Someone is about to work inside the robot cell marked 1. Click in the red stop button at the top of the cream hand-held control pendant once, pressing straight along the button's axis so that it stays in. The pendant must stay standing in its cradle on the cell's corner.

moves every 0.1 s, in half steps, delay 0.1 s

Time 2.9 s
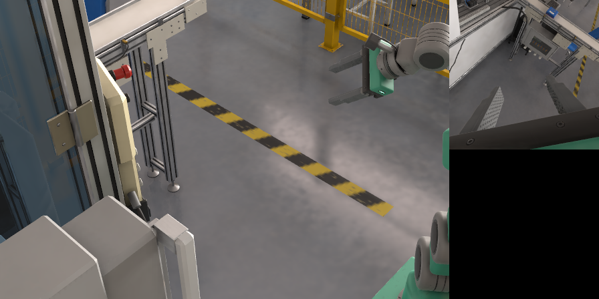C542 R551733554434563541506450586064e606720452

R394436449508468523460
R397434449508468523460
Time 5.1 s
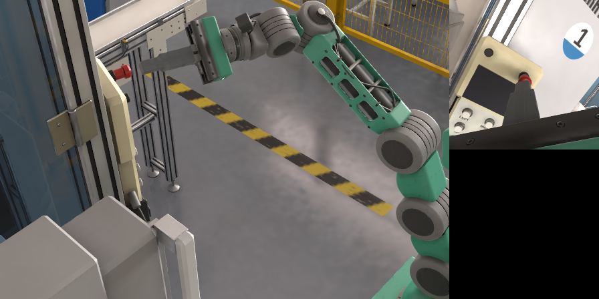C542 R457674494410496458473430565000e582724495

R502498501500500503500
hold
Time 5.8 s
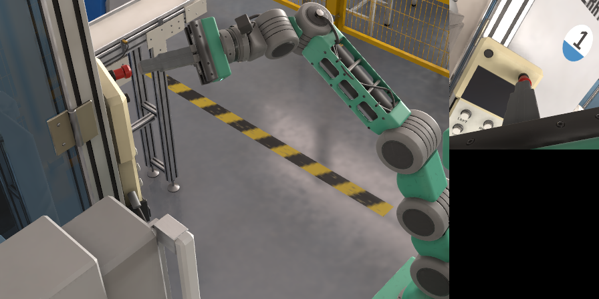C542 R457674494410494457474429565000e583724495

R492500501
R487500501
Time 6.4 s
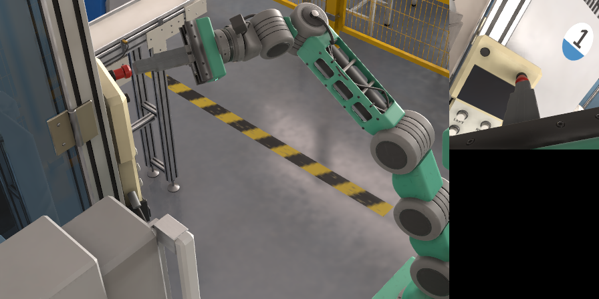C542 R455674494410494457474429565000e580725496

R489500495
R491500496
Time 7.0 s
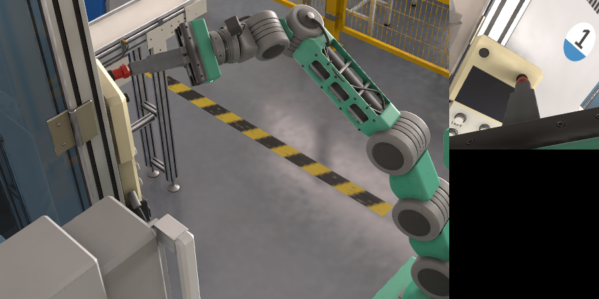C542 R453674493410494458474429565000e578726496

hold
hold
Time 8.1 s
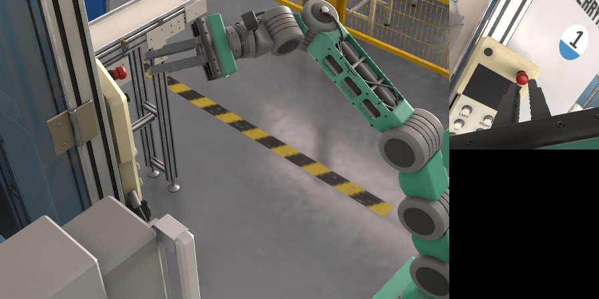C542 R462673497410494458474429565020e585723495

R560500533500500497540
R548502526500498497540
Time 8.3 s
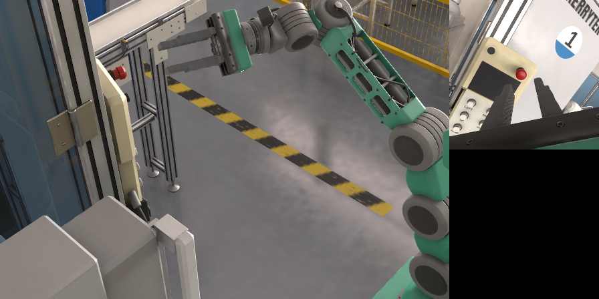C542 R469673501410493458474429566038e590722494

R538500519500498500540
R525500513500500500540
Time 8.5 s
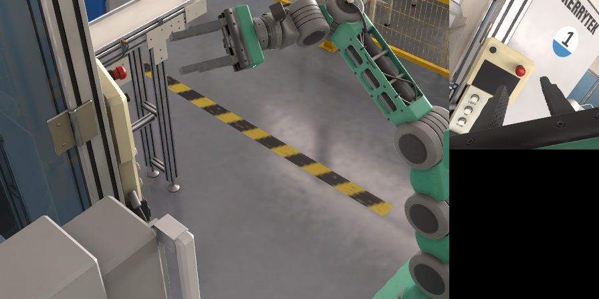C542 R474674504410494458474429566056e592721495

R516500509500500500540
R508500503500500500536
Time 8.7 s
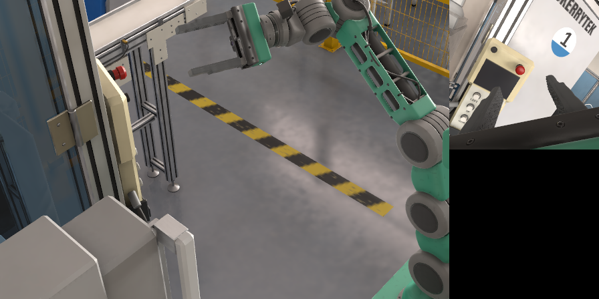C542 R477674505410494458474429566074e593721494

R502500504
hold
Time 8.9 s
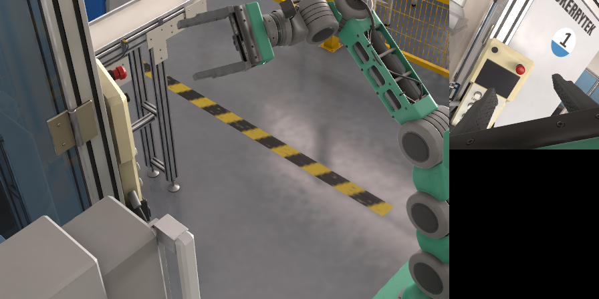C542 R478674506410494458474429566092e593721495

hold
hold
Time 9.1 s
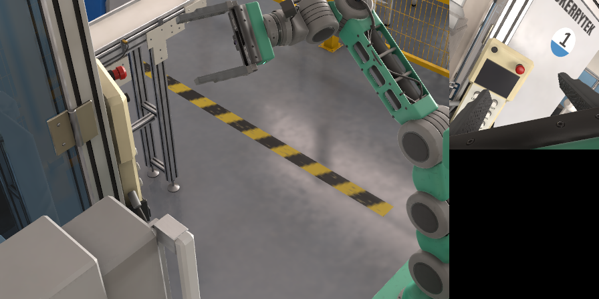C542 R478673506410494458474429566110e593721495

hold
hold
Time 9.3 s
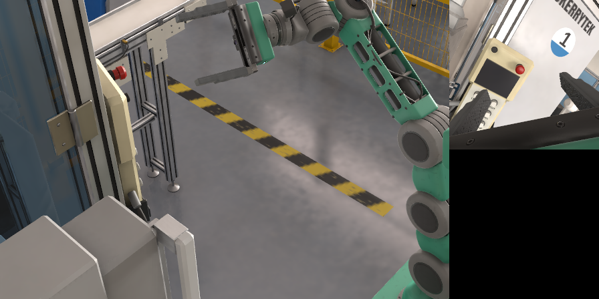C542 R478674506410494458474429566110e593721495

hold
hold
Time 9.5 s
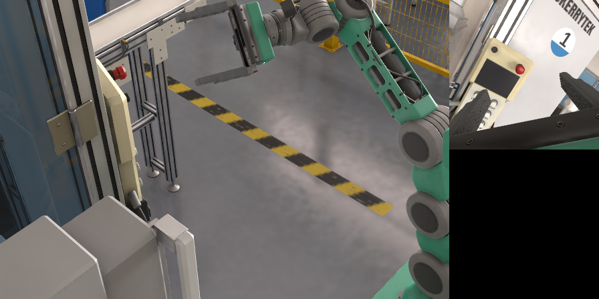C542 R478674506410494458474429566110e593721495

hold
hold
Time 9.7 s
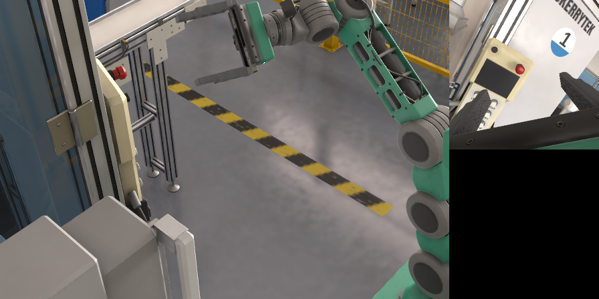C542 R478674506410494458474429566110e593721495

hold
hold
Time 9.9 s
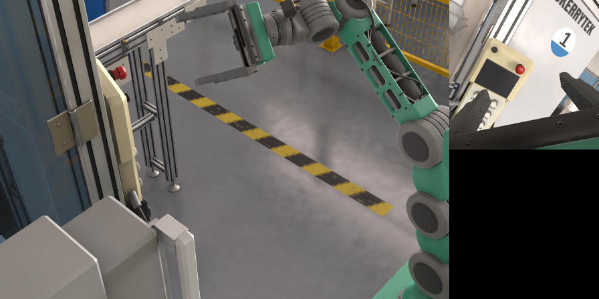C542 R478674506410494458474429566110e593721495

done
